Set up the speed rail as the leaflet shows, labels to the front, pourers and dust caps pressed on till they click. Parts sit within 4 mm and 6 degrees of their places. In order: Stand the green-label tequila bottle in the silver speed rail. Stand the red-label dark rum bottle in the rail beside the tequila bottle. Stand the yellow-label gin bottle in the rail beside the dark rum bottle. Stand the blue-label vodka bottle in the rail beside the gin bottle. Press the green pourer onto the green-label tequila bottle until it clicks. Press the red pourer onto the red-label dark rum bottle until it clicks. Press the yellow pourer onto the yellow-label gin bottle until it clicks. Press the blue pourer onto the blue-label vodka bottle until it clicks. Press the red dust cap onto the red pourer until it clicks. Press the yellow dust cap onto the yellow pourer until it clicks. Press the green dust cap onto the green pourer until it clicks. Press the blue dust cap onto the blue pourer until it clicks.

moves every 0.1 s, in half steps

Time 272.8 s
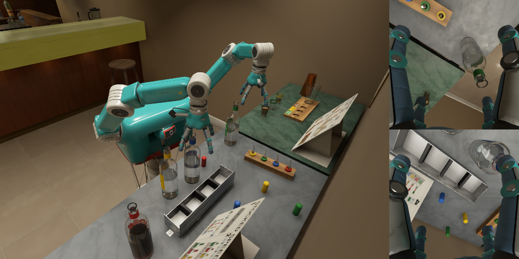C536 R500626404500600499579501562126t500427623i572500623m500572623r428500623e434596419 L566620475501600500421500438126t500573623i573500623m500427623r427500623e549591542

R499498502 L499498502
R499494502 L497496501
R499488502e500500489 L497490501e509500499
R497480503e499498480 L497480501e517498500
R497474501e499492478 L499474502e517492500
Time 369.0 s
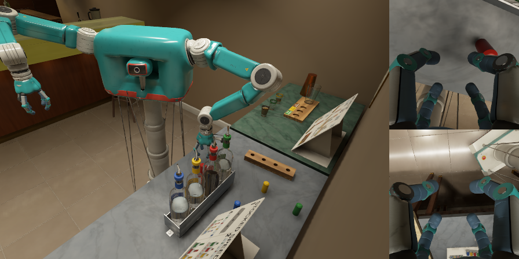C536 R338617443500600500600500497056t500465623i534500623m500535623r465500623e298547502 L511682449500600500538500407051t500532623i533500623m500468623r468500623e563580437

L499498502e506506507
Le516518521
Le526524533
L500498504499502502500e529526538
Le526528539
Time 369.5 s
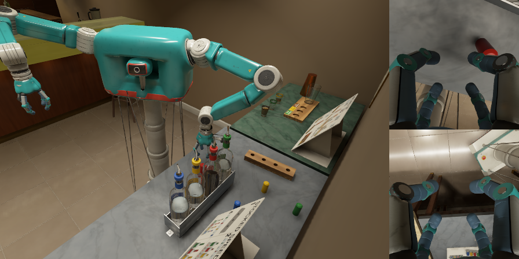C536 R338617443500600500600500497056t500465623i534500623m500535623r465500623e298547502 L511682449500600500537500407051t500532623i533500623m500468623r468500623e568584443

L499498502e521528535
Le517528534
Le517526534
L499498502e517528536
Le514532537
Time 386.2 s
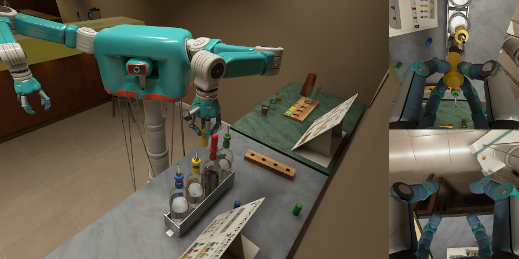C536 R337617443500600500600500497056t500465623i534500623m500535623r465500623e298547502 L503603386500600500401500488017t500515622i516500622m500484622r485500623e559562434

L451498495
L477500498
hold
hold
hold
hold
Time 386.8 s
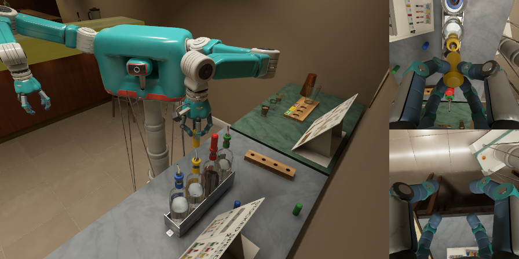C536 R338617443500600500600500497056t500465623i534500623m500535623r465500623e298547502 L499603385500600500401500488017t500515622i516500622m500484622r485500623e554563430

L503504503
L505510504
L505522504
L501534503
L501546503
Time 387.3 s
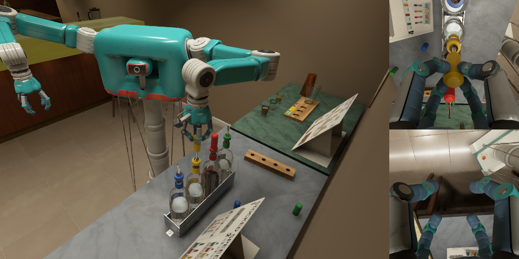C536 R338617443500600500600500497056t500465623i534500623m500535623r465500623e298547502 L499610385500600500401500488017t500515622i516500622m500484622r485500623e555565430

L501552503
L501548503
L499536502
L499524502
L501516503
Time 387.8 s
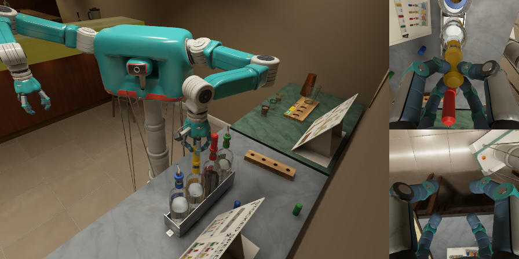C536 R338617443500600500600500497056t500465623i534500623m500535623r465500623e298547502 L499620385500600500401500488017t500514622i516500622m500484622r485500622e556570430

L501516503
L501526503
L502532501t500476484m500535473r535500473e500508500
L502536501t500475483i466500473m500536472r535500471
L502538501t500474481i464500471m500537470r537500469
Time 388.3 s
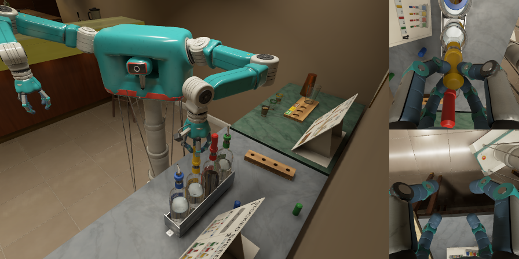C536 R337617444500600500600500497056t500465623i534500623m500535623r465500623e298547502 L499621385500600498401499488017t500514622i515500621m500484622r485500622e556570430

L502534501
L504514501t500473481i463500470m500538469r538500469
L502496501t500473480i463500469m500538468r538500467
L502494501
hold
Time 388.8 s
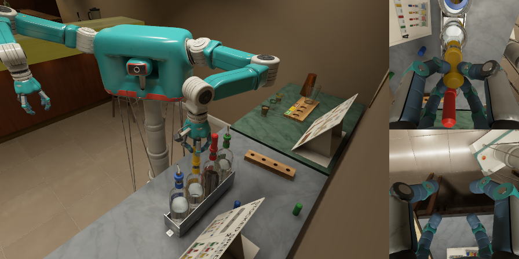C536 R338617443500600500600500497056t500465623i534500623m500535623r465500623e298547502 L499621385500600500401500488017t500514622i515500622m500484622r485500622e556570430

hold
hold
L500494500
L500492500
hold
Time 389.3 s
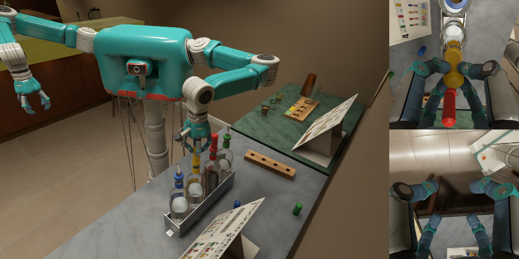C536 R338617443500600500600500497056t500465623i534500623m500535623r465500623e298547502 L499621385500600500401500488017t500514622i515500622m500484622r485500622e556570430

hold
L499490502t500479486i470500479m500531478r531500477
L499486502t500492496i488500494m500512494r512500494
L499476502t500501500i501500500m500499500r499500500
L499462504t500502500i502500500m500498500r498500500
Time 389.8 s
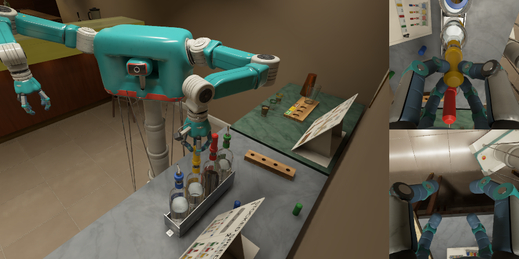C536 R338617442500600500600500497056t500465623i534500623m500535623r465500623e298547502 L499619385500600500401500488021t500516622i517500623m500482623r483500623e556569430

L499438504t500503499i502500499m500498499r498500499
L501422503t500504499i503500499m500497499r497500499
L502412501t500513501i512500501m500488501r487500501
L500406500t500513501i514500501m500487501r486500501
L500408500t500511501m500489501
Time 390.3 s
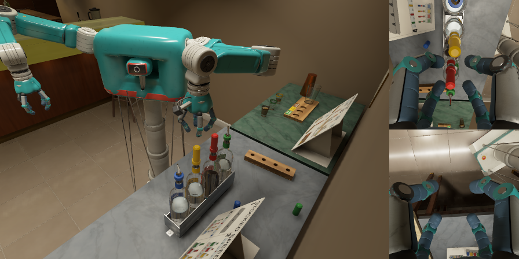C536 R338617443500600500600500497056t500465623i534500623m500535623r465500623e298547502 L499596385500600500401500488043t500529623i528500623m500472623r472500623e554561430

L499418502e485456499
L499438502r497500500e490454505
L501458503e493464506
L502478501e497482503
hold
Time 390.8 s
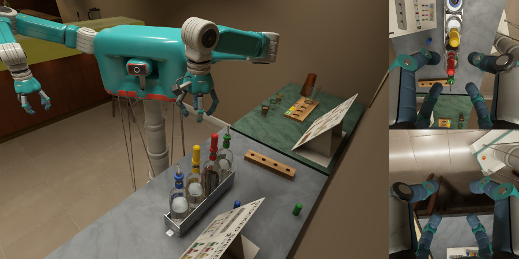C536 R338617443500600500600500497056t500465623i534500623m500535623r465500623e298547502 L499584385500600500401500488051t500532623i532500623m500468623r468500623e552552431

hold
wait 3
L500498504
hold
hold
hold
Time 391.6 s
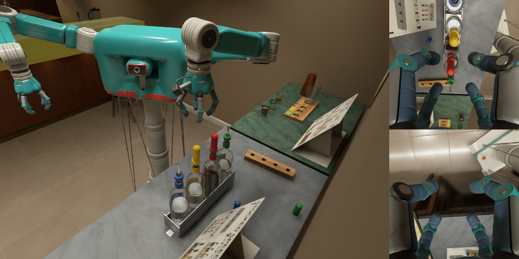C536 R338617443500600500600500497056t500465623i534500623m500535623r465500623e298547502 L499585386500600500401500488051t500532623i532500623m500468623r468500623e552552431

R501502503e497512501 L501502503
R501514503e493540502 L499512502e498528495
R499528502e489566500 L499528502e496552492
R497542501e489578500 L500542500e498562493
R500552500e490580498 L499552502e500564494
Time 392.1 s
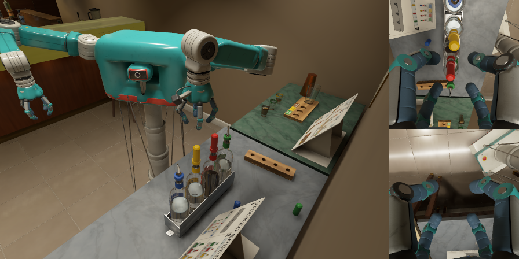C536 R337625443500600500600500497056t500465623i534500623m500535623r465500623e296560502 L499593385500600500401500488051t500532623i532500623m500468623r468500623e552561430

R502544501e494568498 L499544502e500556496
R501540503e496564499 L501540503e498552495
R501538503e496564499 L501538503e500552496
R501534503e496560499 L499534502e497546497
R499530502e498560499 L499530502e497546497
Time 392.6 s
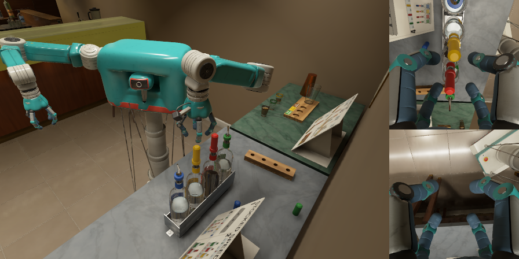C536 R338636443500600500600500497056t500465623i534500623m500535623r465500623e295577502 L499604386500600500401500488051t500532623i532500623m500468623r468500623e552575428

R499522502e496558499 L501520503e495540496
Re498538499 Le496524494
L499498502500502500500
hold
hold
hold
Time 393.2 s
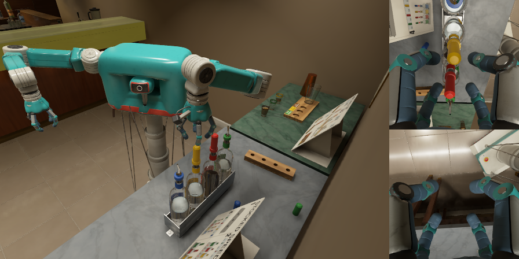C536 R338639443500600500600500497056t500465623i534500623m500535623r465500623e295585502 L499606386500600500401500488051t500532623i532500623m500468623r468500623e551581428

L517500500498500499500e513492511
L540504496e527482525
L567514493497500497500e539476538
L589528490495502496500e549490546
L606544490495502496500e555504552
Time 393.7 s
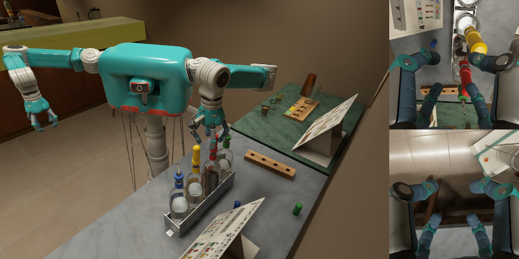C536 R337639443500600500600500497056t500465623i534500623m500535623r465500623e295585502 L512610384502600498401502489051t500532623i532500623m500468623r468500623e559577435

L612558492495502496500
L611568494495502496500
L606574496495504496500
L603580497495502496500
L601584499495502496500
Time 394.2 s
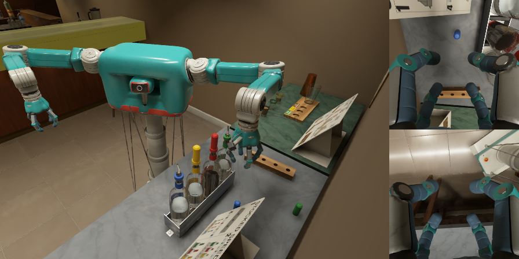C536 R338639443500600500600500497056t500465623i534500623m500535623r465500623e295585502 L542629381506600494401505491051t500532623i532500623m500468623r468500623e571581449

L599586498495502496500
L598586500495502496500
L598584500494502493500
L600584501494502493500
L600582501495502496500
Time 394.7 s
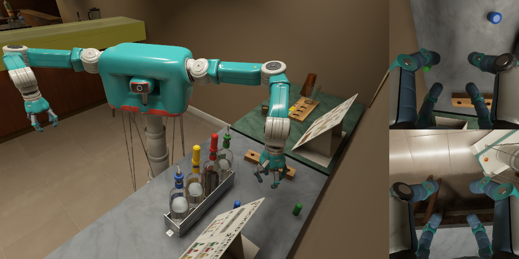C536 R338639443500600500600500497056t500465623i534500623m500535623r465500623e295585502 L569653380510599489401509493051t500532623i532500623m500468623r468500623e576585456

L602582501495504496500
L602580501493504495500
L599580502494502493500
L592572504496502494500
L580562504495502496500
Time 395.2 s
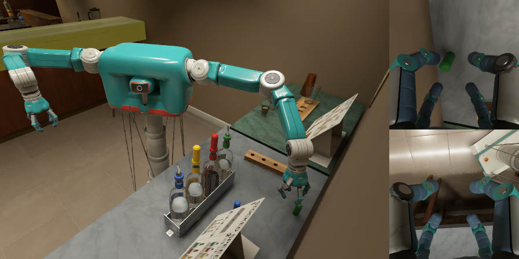C536 R338639443500600500600500497056t500465623i534500623m500535623r465500623e295585502 L596675380514598485401513495051t500532623i532500623m500468623r468500623e576596454

L559544502497502497500
L537528503
L518512502499500497500
hold
L500498500
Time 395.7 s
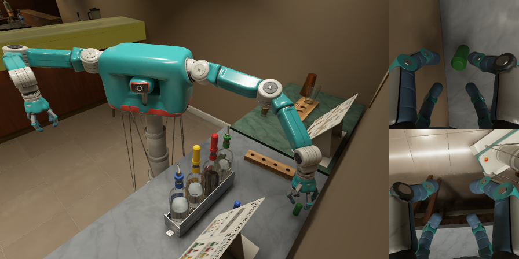C536 R338639443500600500600500497056t500465623i534500623m500535623r465500623e295585502 L605683380515597483401515496051t500532623i532500623m500468623r468500623e575603452

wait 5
L500496500
hold
hold
hold
L500506500499500502500t500496501i496500501m500505500r505500500
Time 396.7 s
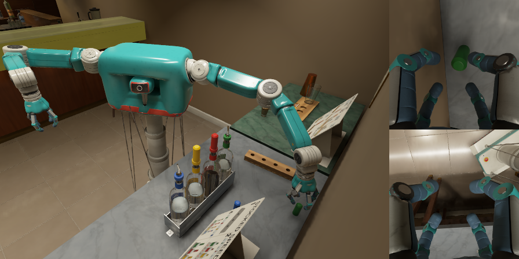C536 R338639443500600500600500497056t500465623i534500623m500535623r465500623e295585502 L605683380515597483401515495051t500532623i532500623m500468623r468500623e574603452

L498518499
L498528499t500496500i496500500m500505500r505500500
L499532502t500497499i495500499m500505499r505500499
L501528503t500489496i484500495m500515495r515500495
L499520502t500496499i495500499m500505499r505500499
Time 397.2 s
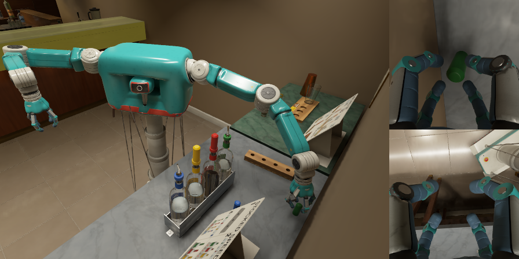C536 R338639443500600500600500497056t500465623i534500623m500535623r465500623e295585502 L605690380515598483401514495036t500526622i525500622m500476622r476500622e573608450

L499508502t500491498i488500496m500512496r512500496
Lt500504502i506500502m500493502r493500502
Lm500493502r493500502
L500498500t500506502i509500503m500491503r491500503
Li505500502r496500502
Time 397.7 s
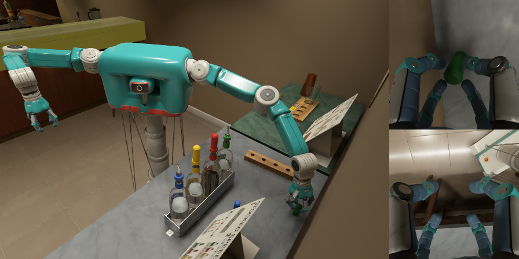C536 R338639443500600500600500497056t500465623i534500623m500535623r465500623e295585502 L605692380515597483401514495036t500525623i524500623m500475623r475500623e572609450

Li502500500m500498500
Lt500496500i496500500m500504500r504500500
L500500500498500499500t500488500i487500500m500512500r513500500
L500504500i488500500
L500502500t500496499i494500498m500506498r507500498
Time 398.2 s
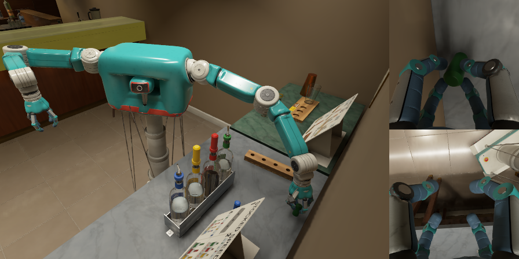C536 R338639443500600500600500497056t500465623i534500623m500535623r465500623e295585502 L604692380515597483401514495023t500517624i518500624m500481624r482500624e572610450

Lt500486492i479500488m500521488r522500487
Lt500476484i467500476m500533476r534500474
L500496500t500474482i465500473m500535473r536500471
L500486500t500472479i463500468m500537469r538500467
L499472502i463500468m500537469r538500467
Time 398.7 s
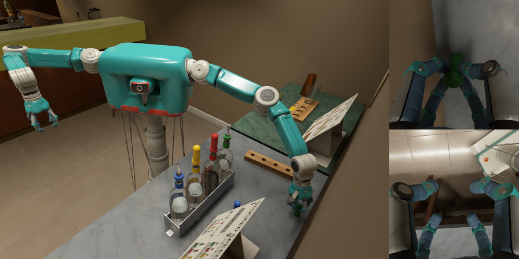C536 R338639443500600500600500497056t500465623i534500623m500535623r465500623e295585502 L604691379515597483401514495018t500515622i516500622m500484622r484500622e572609450

L495466507
L490462511502500501500t500472479i463500468m500538468r539500466
L478446520503500503500i462500467m500538467r539500465
L466426528
L456408537503500503500
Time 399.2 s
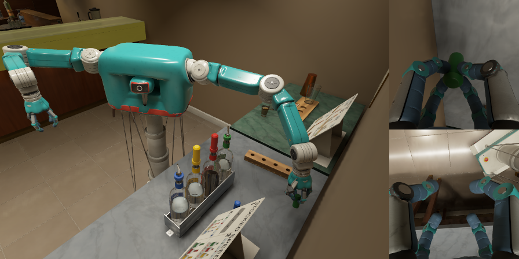C536 R338639443500600500600500497056t500465623i534500623m500535623r465500623e295585502 L600678383514598483401514496017t500515622i515500622m500484622r485500622e577597457

L448398543
L444392543503500503500
L442392543504500506500
L439392539504500506500
L439394539505500504500
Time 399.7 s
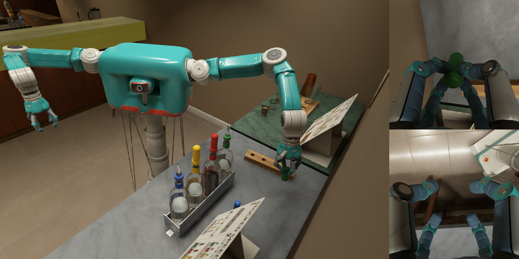C536 R338639443500600500600500497056t500465623i534500623m500535623r465500623e295585502 L585650394512598486401511496017t500515622i515500622m500484622r485500622e579575471

L437394539505500504500
L435394538
L431396536502500505500
L429400536504500506500
L425404536505500504500e498490518
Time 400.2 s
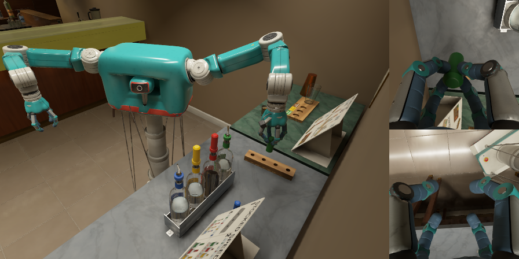C536 R338639443500600500600500497056t500465623i534500623m500535623r465500623e295585502 L566622405509599489400508497017t500515622i515500622m500484622r485500622e577563481

L417410535505500504500
L408420536
L401434538505500504500
L403458539505500504500
L412478536
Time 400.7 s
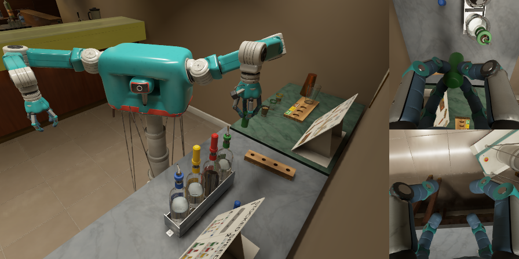C536 R338639443500600500600500497056t500465623i534500623m500535623r465500623e295585502 L541604416506600492400506497017t500515622i515500622m500484622r485500622e577564479

L437492528503500503500
L458498521
L479500511
hold
hold
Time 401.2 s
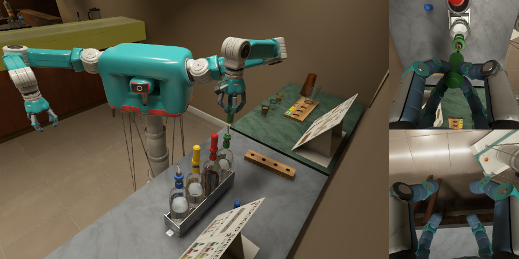C536 R338639443500600500600500497056t500465623i534500623m500535623r465500623e295585502 L531603420505600493400505497017t500515622i515500622m500484622r485500622e577567474

hold
hold
hold
L500500500i463500468
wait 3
L500504504
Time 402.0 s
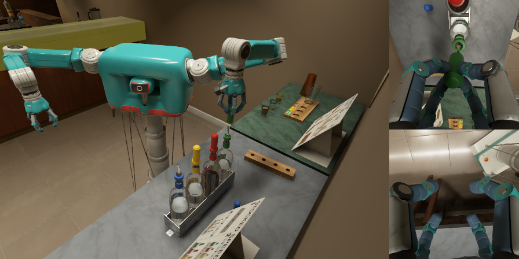C536 R338639443500600500600500497056t500465623i534500623m500535623r465500623e295585502 L531604420505600494400505497017t500515622i515500622m500484622r485500622e577567474

L500510506
L500522504
L501532503
L501544503
L501552503
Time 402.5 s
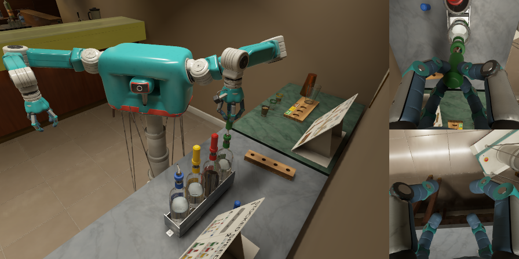C536 R338639443500600500600500497056t500465623i534500623m500535623r465500623e295585502 L531613420505600494400505497017t500515622i515500622m500484622r485500622e577566477

L499548502
L500536500
L499524502
L502516501
L501518503
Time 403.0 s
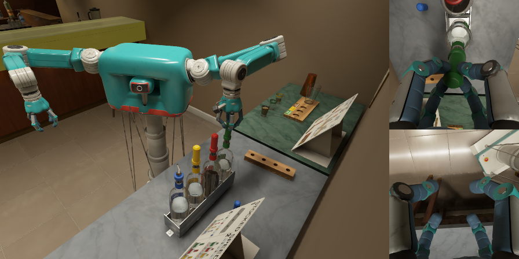C536 R338639443500600500600500497056t500465623i534500623m500535623r465500623e295585502 L531621420505600493400505497017t500515622i515500622m500484621r485500622e577566477

L501522503
L501528503
L503532499t500471478i462500466m500539466r540500464
L503534499
L504528500
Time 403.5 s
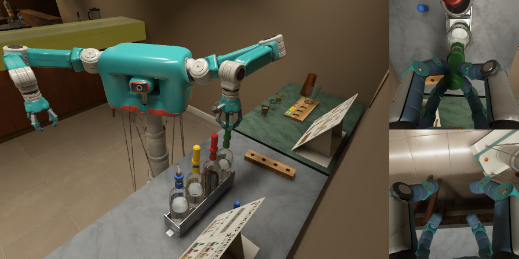C536 R337639444500600500600500497056t500465623i534500623m500535623r465500623e295585502 L531622421505600492400505497017t500514621i515500621m500484621r485500622e577565477

L504510500
L503492499
L503490499
Li462500465m500539465r540500462
hold
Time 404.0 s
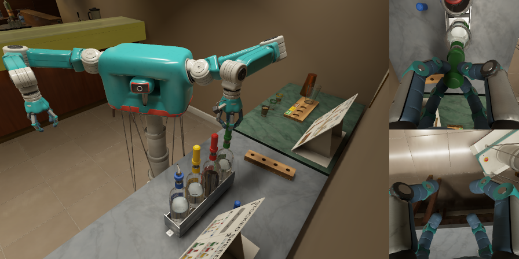C536 R338639443500600500600500497056t500465623i534500623m500535623r465500623e295586502 L531621420505600494400505497017t500515622i515500621m500484621r485500622e577566477

L499492502
hold
Lt500477484i468500476m500533476r534500474
L499490502t500491496i487500494m500513494r513500494
L499486502498498499500t500501500i501500500m500499500r499500500
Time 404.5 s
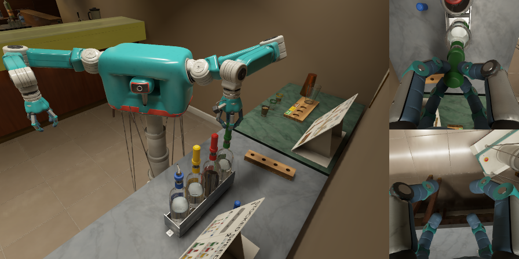C536 R338639443500600500600500497056t500465623i534500623m500535623r465500623e295585502 L531621420505600494400505497019t500516622i516500622m500483622r484500623e577565477

L500476500500492500500t500502500i502500500m500498500r498500500
L499464502500484500500t500503499i502500499m500497499r498500499
L499456502499472502500t500503499i503500499m500497499r497500499
L501456498501462503500t500512501i513500501m500488501r487500500
L506460485501456503500t500513501i514500501m500488501r486500500
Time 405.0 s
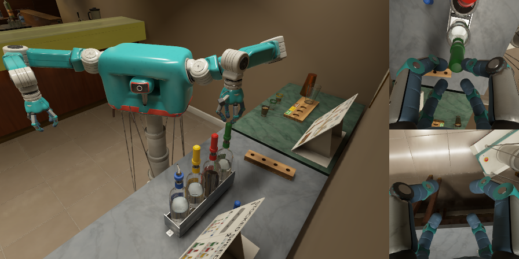C536 R338639443500600500600500497056t500465623i534500623m500535623r465500623e295585502 L531611420505600495404503473035t500524622i523500622m500476622r476500623e577566476

L509468469501454503500t500511501i512500501m500489501
L516482451499454502500
L525498439499454502500r498500500
L532526435501454503500t500501500
L534554436501454503500e497528467
